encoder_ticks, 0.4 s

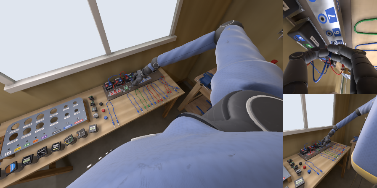R joints 86 53 -124 107 -16 -10 -32, 771 -214 83, 39 48 -79, -91 33 -25, 0, tips 0 -14 159, 15 2 158, -15 13 161. Torso joints 905. Base. Head -24 57. Camera 121 -36 858, 50 -22 -84, -40 -92 0
3026,2655,638,3263,1869,1937,1681,0,0,-14,159,15,2,158,-15,13,161,905,0,0,2048,1780,2692

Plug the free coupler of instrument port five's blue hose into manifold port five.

3015,2662,651,3262,1863,1936,1673,0,0,-5,153,15,-1,156,-15,1,154,906,0,0,2048,1781,2691
